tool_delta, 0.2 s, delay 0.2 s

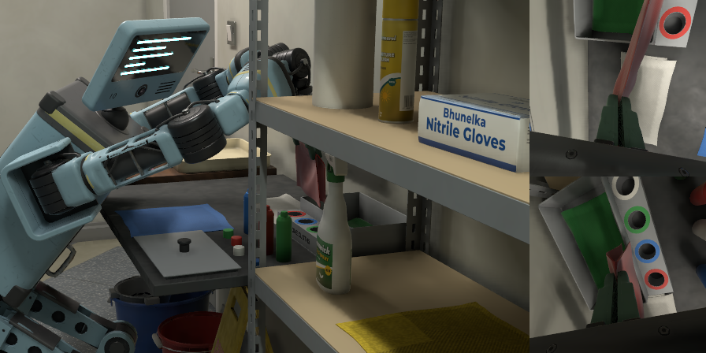R 118 368 1864, 29 96 -3, -94 28 -20, 3. L 87 370 2052, 30 95 7, -93 31 -18, 3. Base. Camera 576, 0 22 98, 100 -1 0

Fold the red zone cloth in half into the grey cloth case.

R547475511500505491497 L547492503503501492497 B500500500
